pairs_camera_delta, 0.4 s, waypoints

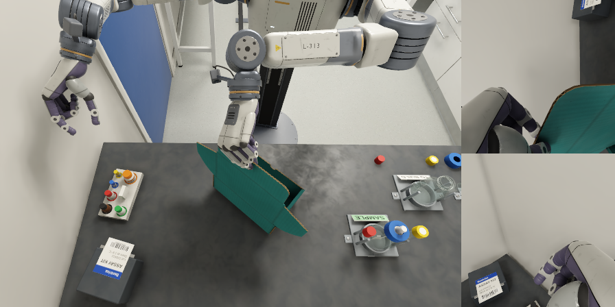R -331 -66 569, 31 85 43, -87 43 -24, 22, tips 15 21 124, 15 73 126, 7 43 74, -10 40 66, -21 39 59. L 44 21 549, 48 72 50, 64 -68 37, 0, tips 15 -41 124, 17 -53 125, 6 -45 62, -10 -43 56, -22 -42 51. Base. Camera 1638, 1 -46 -89

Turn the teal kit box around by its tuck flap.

R: position x=+0 y=+0 z=+0 grip=+1 thumb thumb_x=+0 thumb_y=+0 thumb_z=+0 index index_x=+0 index_y=+0 index_z=+0 middle middle_x=+0 middle_y=+0 middle_z=+0 ring ring_x=+0 ring_y=+0 ring_z=+0 little little_x=+0 little_y=+0 little_z=+0 | L: position x=+25 y=+7 z=-2 rotation rx=+0.3 ry=-9.4 rz=-18.4 grip=+1 thumb thumb_x=+2 thumb_y=-24 thumb_z=-11 index index_x=+4 index_y=+22 index_z=-11 middle middle_x=+0 middle_y=+0 middle_z=+0 ring ring_x=+0 ring_y=+0 ring_z=+0 little little_x=+0 little_y=+0 little_z=+0
